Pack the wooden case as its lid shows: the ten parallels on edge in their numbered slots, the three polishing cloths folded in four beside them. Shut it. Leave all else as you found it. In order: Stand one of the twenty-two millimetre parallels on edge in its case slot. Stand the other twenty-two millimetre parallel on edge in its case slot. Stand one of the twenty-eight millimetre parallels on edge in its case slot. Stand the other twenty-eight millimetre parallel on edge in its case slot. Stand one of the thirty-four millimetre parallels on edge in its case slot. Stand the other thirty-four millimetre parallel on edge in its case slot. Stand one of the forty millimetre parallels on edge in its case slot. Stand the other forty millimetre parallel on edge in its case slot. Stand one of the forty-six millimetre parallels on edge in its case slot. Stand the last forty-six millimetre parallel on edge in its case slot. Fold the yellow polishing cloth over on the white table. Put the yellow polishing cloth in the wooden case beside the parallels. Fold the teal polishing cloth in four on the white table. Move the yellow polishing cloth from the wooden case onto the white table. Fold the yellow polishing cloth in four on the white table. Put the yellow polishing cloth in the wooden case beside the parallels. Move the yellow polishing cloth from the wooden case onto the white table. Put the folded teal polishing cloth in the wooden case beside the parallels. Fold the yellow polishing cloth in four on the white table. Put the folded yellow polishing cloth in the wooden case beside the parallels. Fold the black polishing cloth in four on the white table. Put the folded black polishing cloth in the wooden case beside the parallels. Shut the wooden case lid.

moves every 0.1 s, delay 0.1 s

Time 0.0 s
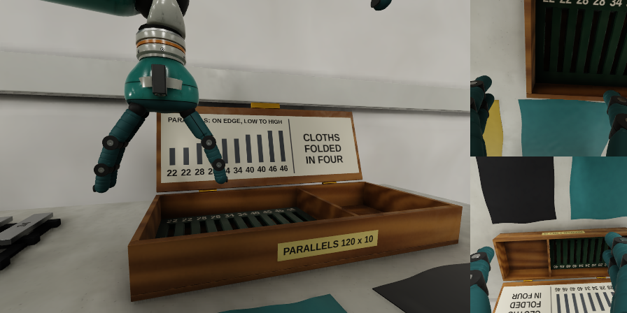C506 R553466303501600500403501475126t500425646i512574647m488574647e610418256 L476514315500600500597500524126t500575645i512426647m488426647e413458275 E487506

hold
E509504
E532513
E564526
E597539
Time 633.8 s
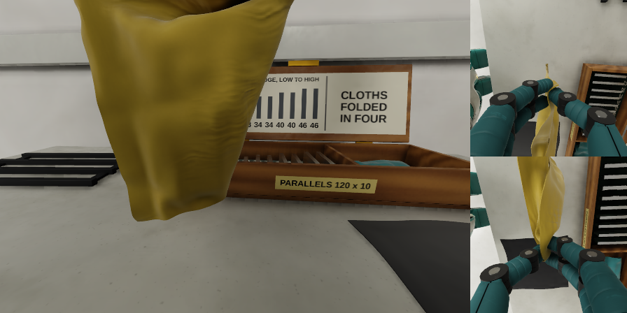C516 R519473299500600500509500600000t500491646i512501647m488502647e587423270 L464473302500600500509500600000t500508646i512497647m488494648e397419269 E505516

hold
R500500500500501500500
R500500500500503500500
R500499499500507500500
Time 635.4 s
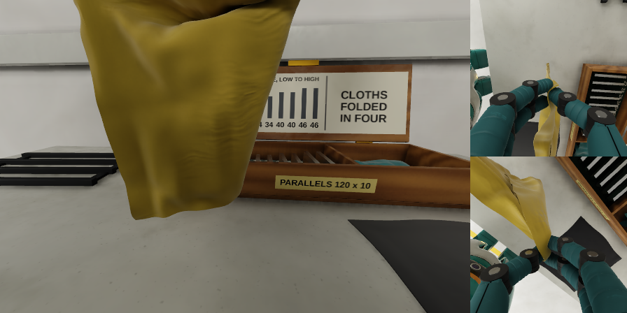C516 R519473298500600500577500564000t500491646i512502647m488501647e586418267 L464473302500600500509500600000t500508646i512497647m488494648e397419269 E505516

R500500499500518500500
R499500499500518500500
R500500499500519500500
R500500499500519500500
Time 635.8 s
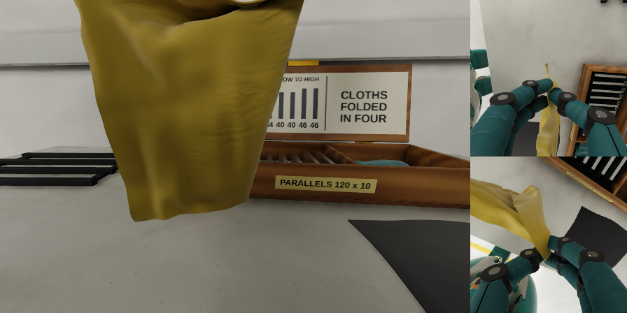C516 R519473298500600500592500540000t500491646i512502648m488500647e586416265 L464473302500600500509500600000t500508646i512497647m488494648e397419269 E505516

R500500499500519500500
R499500499500519500500
R499500499500519500500
R500500500500519500500
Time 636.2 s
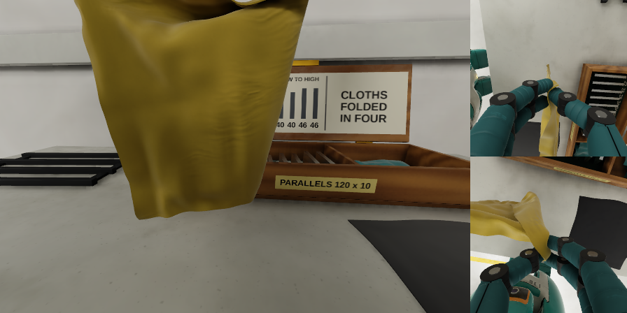C516 R519473297500600500599500512000t500491646i512502648m488500647e585414264 L464473302500600500509500600000t500508646i512497647m488494648e397419269 E505516

R500500500500518500500e497493495
R500500499500515500500
R500499499500512500500
R500501500500509500500
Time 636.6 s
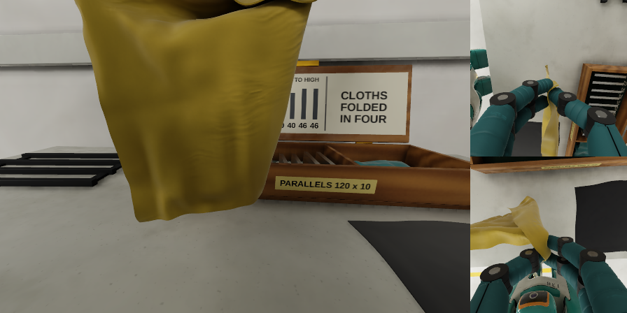C516 R519473297500600500599500487000t500491646i512502648m488500647e584412262 L464473301500600500509500600000t500508646i512497647m488494648e397419268 E505516

R500500500500505500500
hold
hold
hold
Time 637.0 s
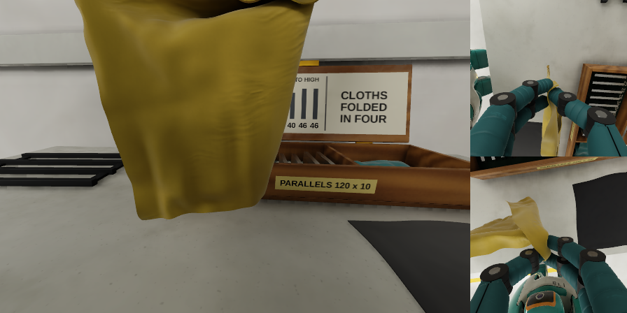C516 R519473297500600500598500480000t500491646i512502648m488500647e584411261 L464473301500600500509500600000t500508646i512497647m488494648e397419269 E505516

hold
hold
hold
hold
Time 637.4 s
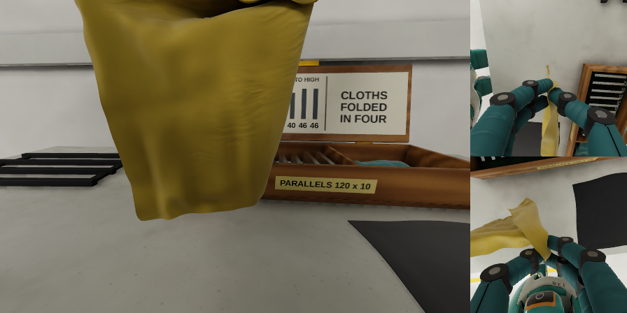C516 R519473297500600500598500480000t500491646i512502648m488500647e584411261 L464473302500600500509500600000t500508646i512497647m488494648e397419269 E505516

hold
hold
hold
hold
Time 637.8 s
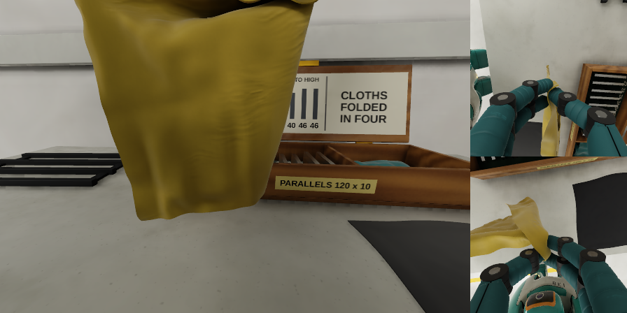C516 R519473297500600500598500481000t500491646i512502648m488500647e584411261 L464473302500600500509500600000t500508646i512497647m488494648e397419269 E505516

hold
R500500500500500502500
R500500500501500505500
R501500500501500508500
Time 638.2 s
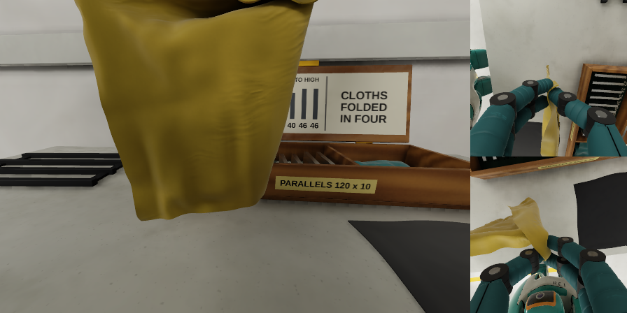C516 R519473297498600500598502481000t500491646i512502648m488500647e585412261 L464473302500600500509500600000t500508646i512497647m488494648e397419269 E505516

R502500500501500511500
R502500500501500514500
R502499500501500515500
R503500500501500515500
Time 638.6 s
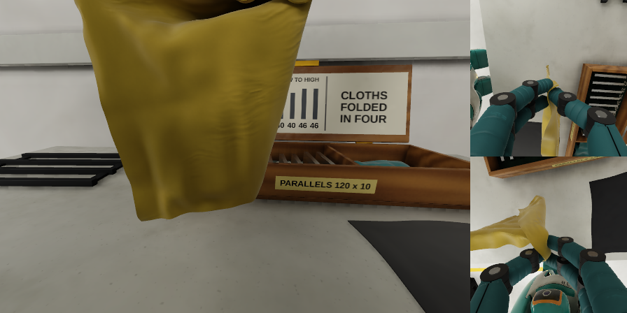C516 R519473297480598502596520481000t500492646i512502648m488500647e594415259 L464473302500600500509500600000t500508646i512497647m488494648e397419269 E505516

R502500499501500515500
R502501500501500515500
R502500500501500515500
R502500500501500515500
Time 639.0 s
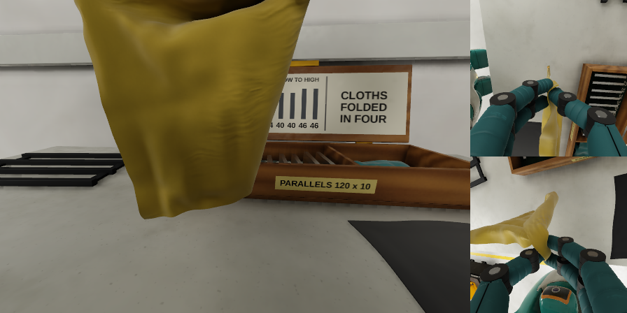C516 R519474297458591504589542482000t500492645i512502648m488500647e605422255 L464473302500600500509500600000t500508646i512497647m488494648e397419269 E505516

R502500500501500515500e520514488
R502501500501500515500
R501501500501500515500
R501500500501500515500
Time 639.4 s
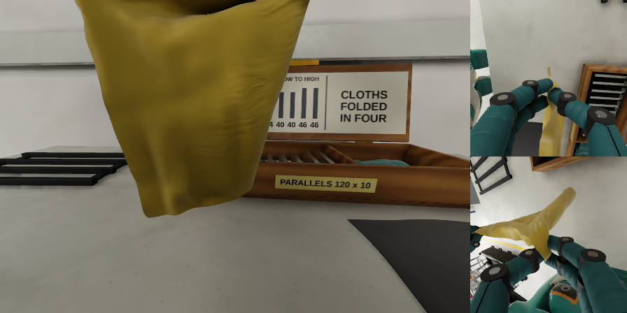C516 R520473297439579506577561483000t500492645i512502648m488500647e614428250 L464473302500600500509500600000t500508646i512497647m488494648e397419269 E505516

R502501500501500515500
R501501499501500514500
R501501500501500512500
R501501500501500510500
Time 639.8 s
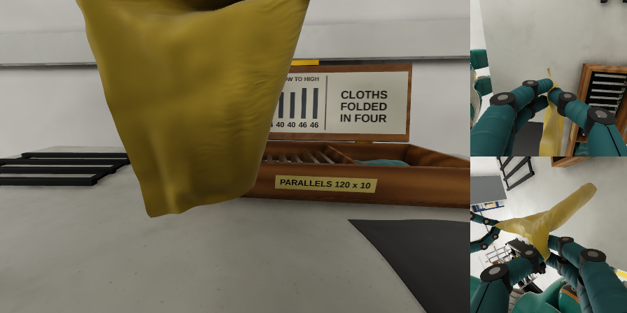C516 R520473297424564507563576484000t500492645i512502648m488501647e621436246 L464473302500600500509500600000t500508646i512497647m488494648e397419269 E505516

R501501500500500507500
hold
R500500500500500501500
hold
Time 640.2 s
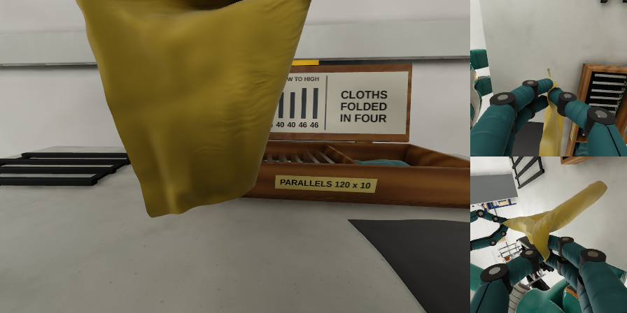C516 R520473297418557507556582484000t500492645i512502648m488501647e624439244 L463473302500600500509500600000t500508646i512497647m488494648e397419269 E505516

hold
R500501500
R500502500501499500500 L501499500
R500503500503498500500
R500504500504498500500 L501498500
R501506500504497500500 L502498500
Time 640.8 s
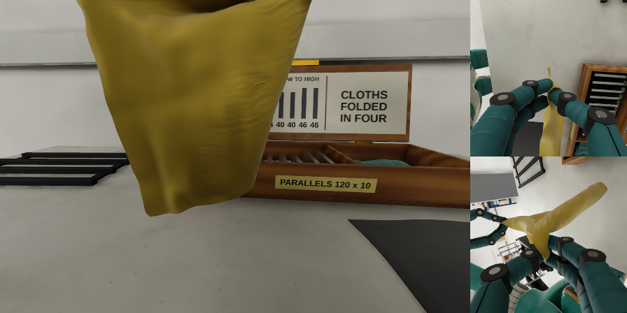C516 R520474297418557507556582487000t500492645i512502648m488501647e624440244 L464473302500600500509500600000t500508646i512497647m488494648e397419269 E505516

R501507500505496500500 L502497500
R500507501507496499500 L503497500
R499508501508495499500 L503496499
R499510500509494500500 L503496499
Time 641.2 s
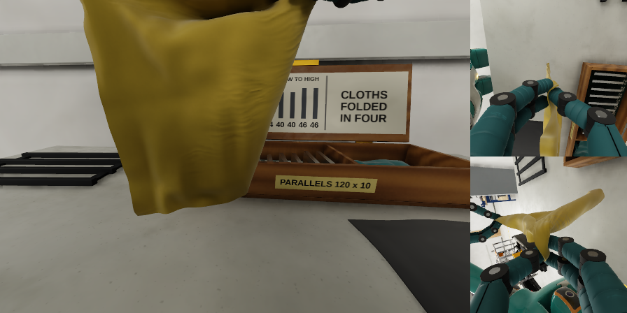C516 R520477297418557508557582497000t500492645i512502648m488501647e625441245 L465472302500600500509500600000t500508646i512497647m488494648e398418269 E505516

R499511500509494500500 L503496500
R499511501510494500500 L504495500
R498512501511493500500e500502502 L504495500
R497512500511493499500e500503503 L504495499
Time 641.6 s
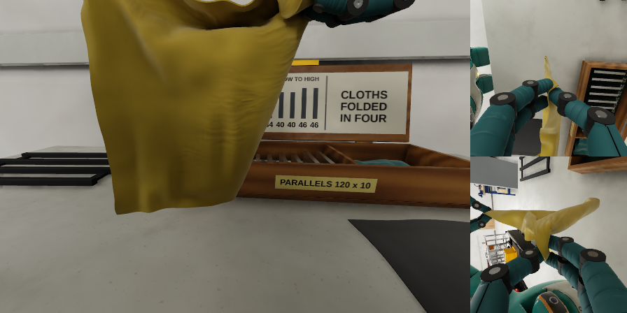C516 R520482297418556508557581514000t500492645i512502648m488501647e625444246 L466470301500600500509500600000t500508646i512497647m488494648e400417269 E505516

R497512501512492499500e499505505 L504494499
R496513501512492499500 L504495500
R496512501513492500500 L505494500
R495512501513492500500 L505494499
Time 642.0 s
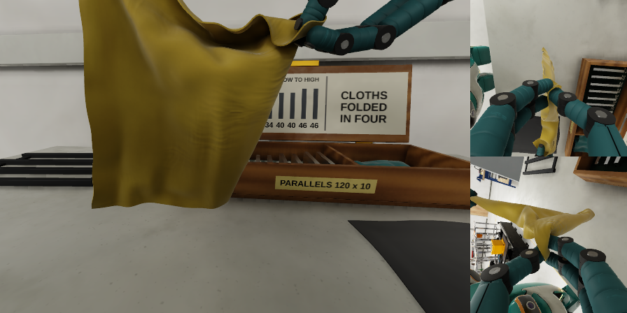C516 R518487298418556508555576535000t500492645i512502648m488502648e625446248 L468468301500600500509500600000t500508646i512497647m488494648e401416269 E505516

R494512501513491499500 L505493499
R493512501514491499500 L504493500
R493512501514491499500 L504494500
R492511501513491500500 L505494499
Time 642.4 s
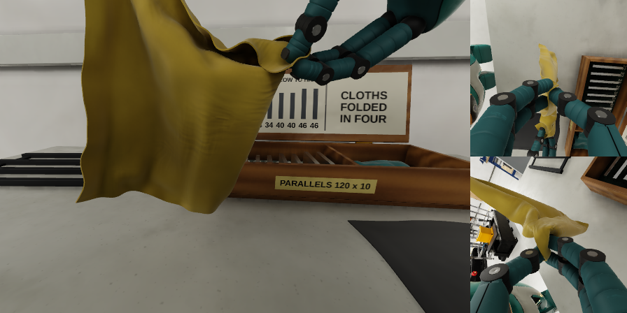C516 R516493298417555509550566557000t500492645i512502648m488502648e624450251 L470465301500600500509500600000t500508646i512497647m488494648e403415270 E505516

R492510501513492500500 L505494499
R492510501514492499500 L505494500
R491510501514491499500 L505494500
R490509501513491500500 L505494499
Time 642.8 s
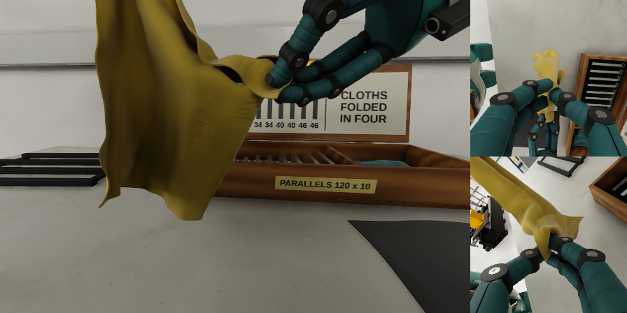C516 R512498299417555509542551575000t500492645i512501648m488502648e623453254 L472462301500600500509500600000t500508646i512497647m488494648e405414270 E505516

R490508502512492500500 L504494499
R490508502512492499500 L504494499
R490508501512492499500e494503509 L504494500
R490507501512493500500 L504494500
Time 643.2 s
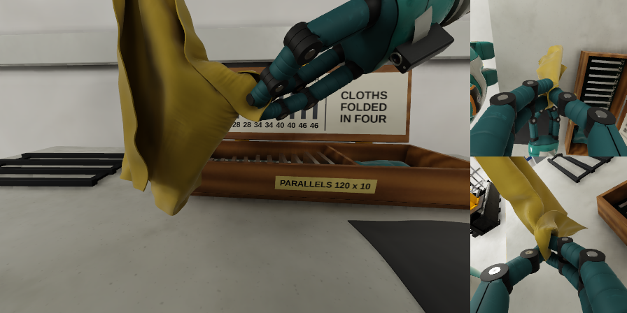C516 R508501299416554508531535588000t500492645i512501648m488502648e621457259 L474459300500600500509500600000t500508646i512497647m488494648e407413270 E505516

R490505502511493500500 L504495500
R491505501510493499500 L504496499
R491504501510494499500 L504496499
R491504501509495500500 L503496500
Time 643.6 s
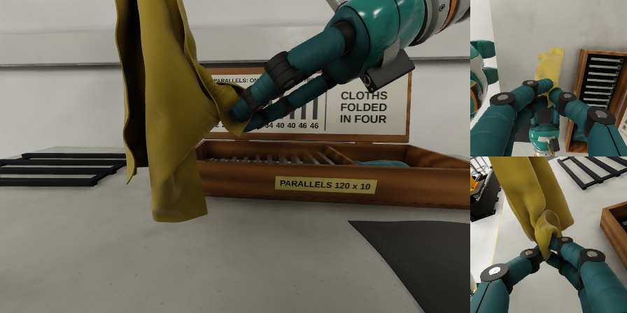C516 R503504300416554508521520596000t500492645i512501648m488502648e618459263 L476457300500600500509500600000t500508646i512497647m488494648e409412270 E505516

R492503501508495500500 L502496500
R493502501507495500500 L502496500
R493502500506496500500 L502497499
R494502500505497499500 L502498499
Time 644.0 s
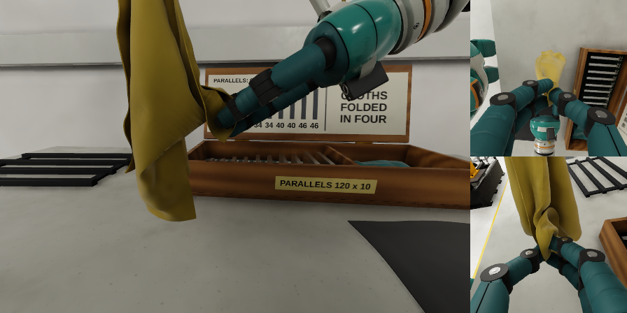C516 R500506300415553508513507599000t500492645i512501647m488502648e616461265 L477456300500600500509500600000t500508646i512497647m488494648e411411270 E505516

R496501500504497499500 L502498500
R497501501503498500500
L501499500
R500501500501500500500
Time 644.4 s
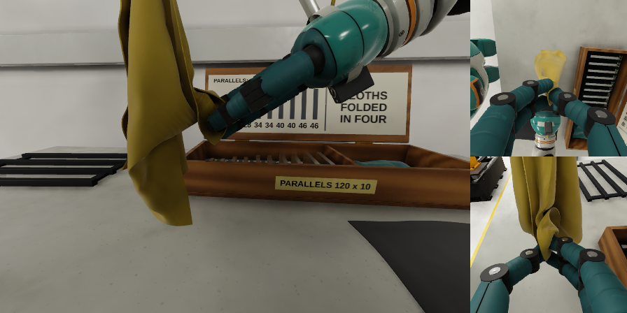C516 R497506300416553507509501600000t500492645i512501647m488502648e614462267 L478455300500600500509500600000t500508646i512497647m488494648e411411270 E505516

R500500500
hold
hold
hold
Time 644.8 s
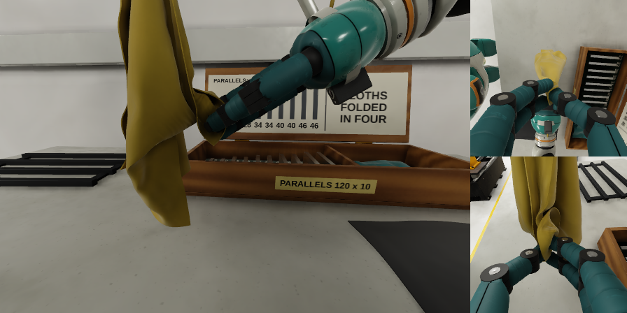C516 R497506301416553508509500600000t500492645i512501647m488502648e614462267 L478455300500600500509500600000t500508646i512497647m488494648e412410270 E505516

Rt500511495i500490495m500489495
Rt500503497i500500497m500499497
Rt500486500i500518500m500517500
Rt500475500i500524499m500529499
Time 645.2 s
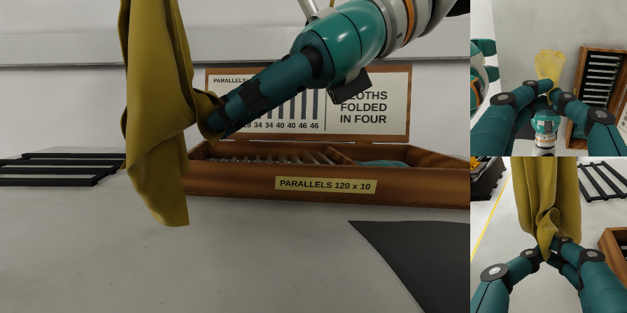C516 R497506301416553508509500600000t500492645i512501647m488503648e614462267 L478455300500600500509500600000t500508646i512497647m488494648e412410270 E505516

Rt500474501i500529500m500529500
Rt500484501
Rt500494500m500509500
Rm500503500
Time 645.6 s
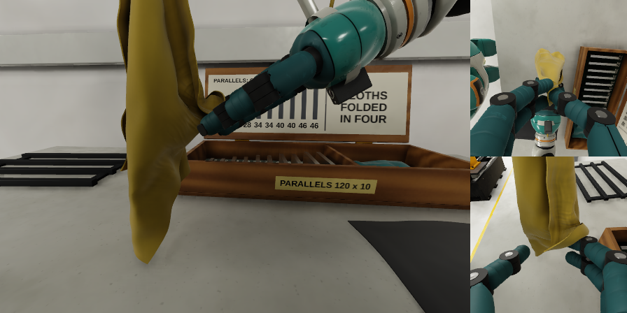C516 R497506301416553508509500600045t500467646i512528647m488530647e614462267 L478455300500600500509500600000t500508646i512497647m488494648e411410270 E505516

hold
hold
hold
hold
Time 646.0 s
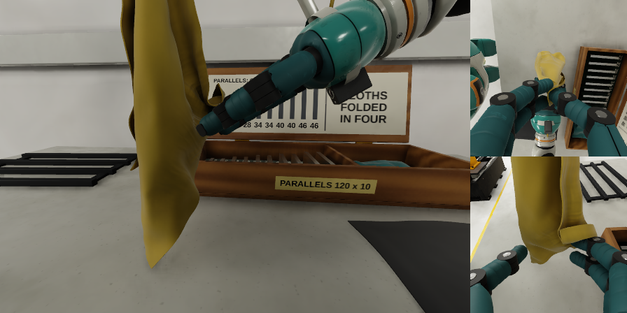C516 R497506301416553508509500600050t500466646i512533646m488533647e614462267 L478455300500600500509500600000t500508646i512497647m488494648e411410270 E505516

hold
R501500500
R502499500
R504497499
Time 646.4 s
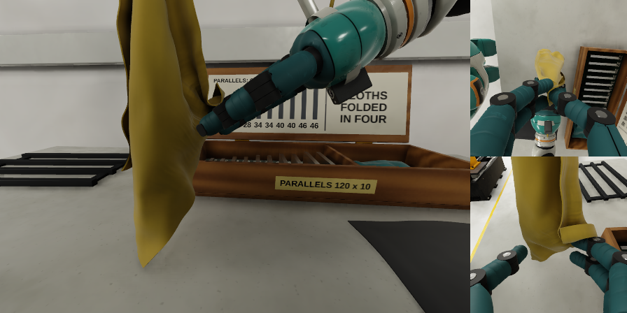C516 R497506301416553508509500600050t500466646i512533646m488533647e614462267 L478455300500600500509500600000t500508646i512497647m488494648e412410270 E505516

R507496499
R512493499
R515490499
R517489498
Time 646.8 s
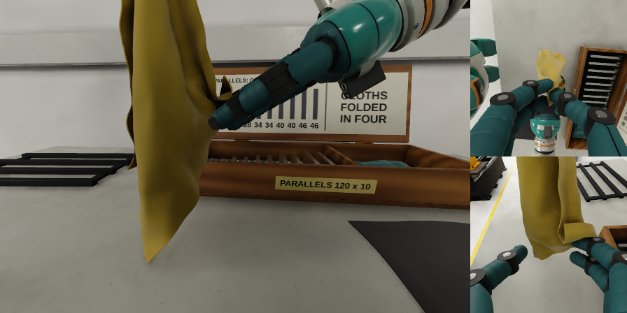C516 R501504300416553508509500600050t500466646i512533646m488533647e617462264 L478455300500600500509500600000t500508646i512497647m488494648e412411270 E505516

R517490498
R515491499
R512493499
R507495500
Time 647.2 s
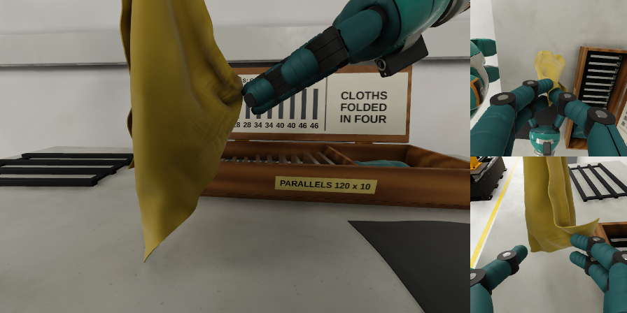C516 R508500300416553508509500600050t500466646i512533646m488533647e622461258 L478455300500600500509500600000t500508646i512497647m488494648e411410270 E505516

R503497500e501496498
Le500498497
hold
L500499500
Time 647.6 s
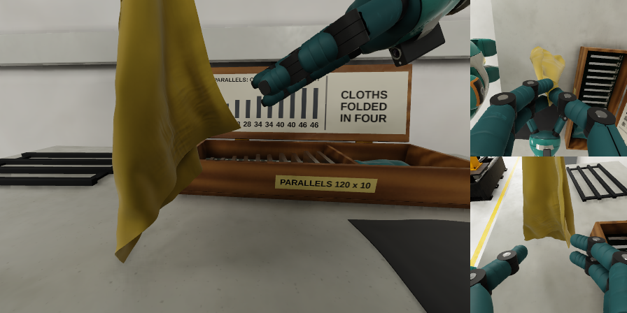C516 R510498299416553508509500600050t500466646i512533646m488533647e623460257 L478454300500600500509500600000t500508646i512497647m488494648e412410270 E505516

R500501500
hold
hold
hold
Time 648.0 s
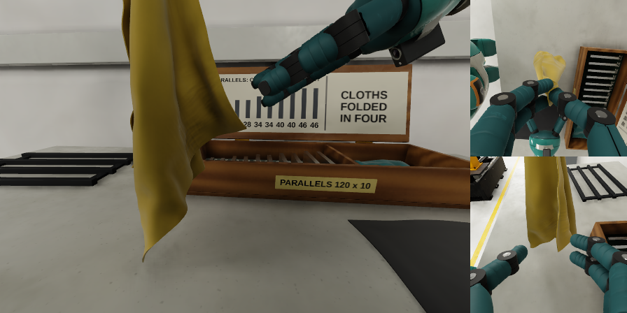C516 R510498299416553508509500600050t500466646i512533646m488533647e623460257 L478454300500600500509500600000t500508646i512497647m488494648e412410270 E505516

hold
hold
hold
hold
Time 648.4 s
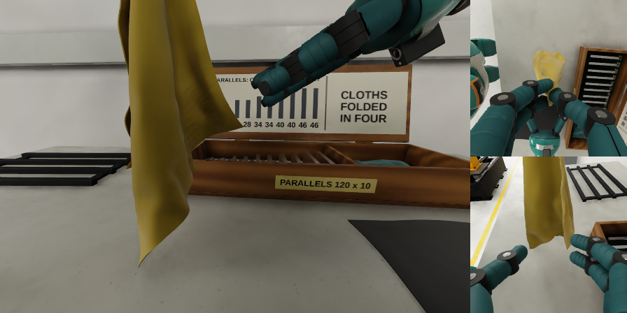C516 R510498299416553508509500600050t500466646i512533646m488533647e623460257 L478454300500600500509500600000t500508646i512497647m488494648e412410270 E505516

hold
hold
hold
hold
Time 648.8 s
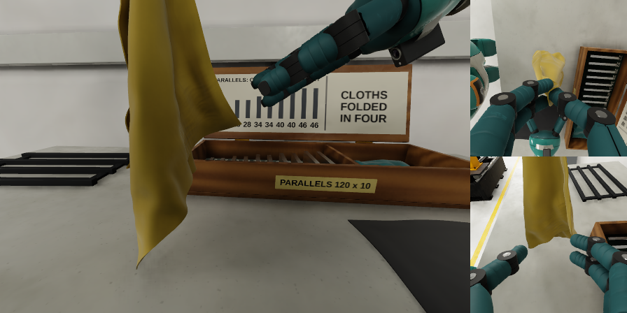C516 R510498299416553508509500600050t500466646i512533646m488533647e623460257 L478454300500600500509500600000t500508646i512497647m488494648e412410270 E505516

hold
hold
hold
hold
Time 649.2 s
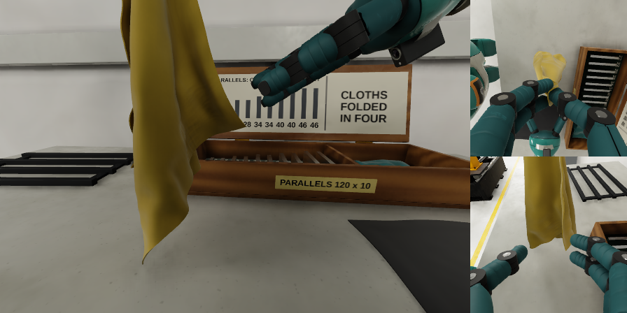C516 R510498299416553508509500600050t500466646i512533646m488533647e623460257 L478454300500600500509500600000t500508646i512497647m488494648e412410270 E505516

hold
hold
hold
hold
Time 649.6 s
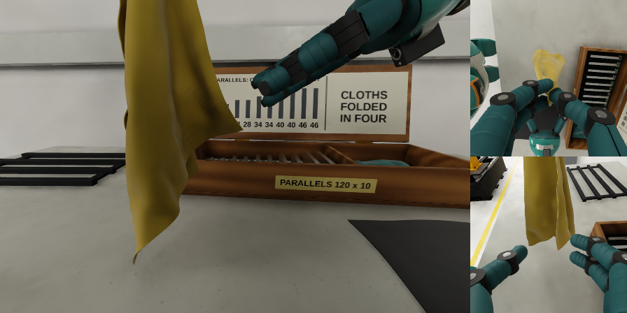C516 R510498299416553508509500600050t500466646i512533646m488533647e623460257 L478454300500600500509500600000t500508646i512497647m488494648e412410270 E505516

hold
hold
hold
hold
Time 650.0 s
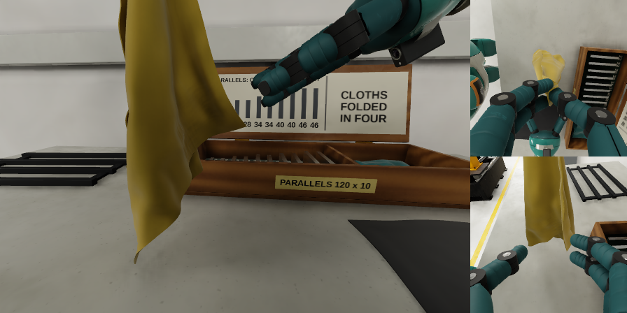C516 R510498299416553508509500600050t500466646i512533646m488533647e623460257 L478454300500600500509500600000t500508646i512497647m488494648e412410270 E505516

hold
hold
hold
hold
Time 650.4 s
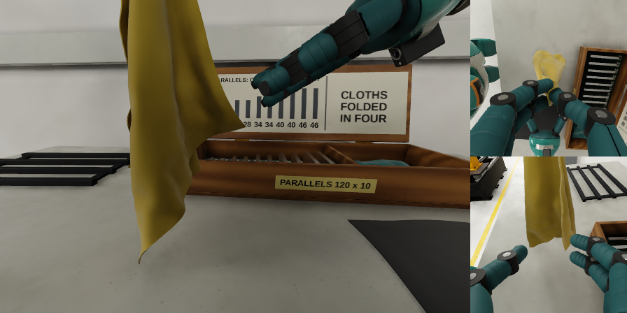C516 R510498299416553508509500600050t500466646i512533646m488533647e623460257 L478454300500600500509500600000t500508646i512497647m488494648e412410270 E505516

hold
hold
hold
hold
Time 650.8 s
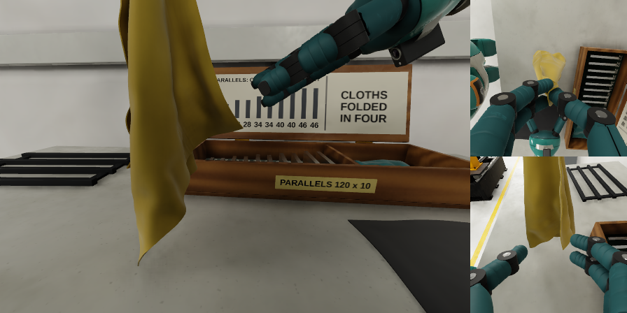C516 R510498299416553508509500600050t500466646i512533646m488533647e623460257 L478454300500600500509500600000t500508646i512497647m488494648e412410270 E505516

hold
hold
hold
hold
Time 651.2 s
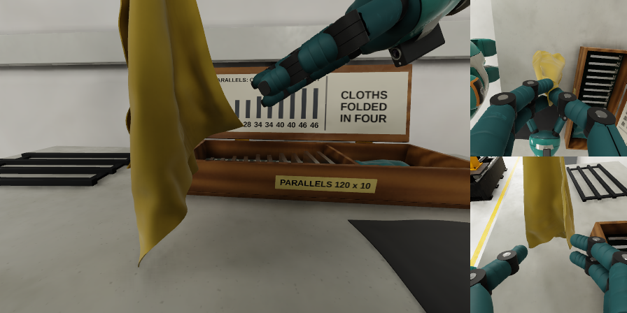C516 R510498299416553508509500600050t500466646i512533646m488533647e623460257 L478454300500600500509500600000t500508646i512497647m488494648e412410270 E505516

R500500501
R499501502t500501500m500499500
R498502504i500499500
R497504507i500500501
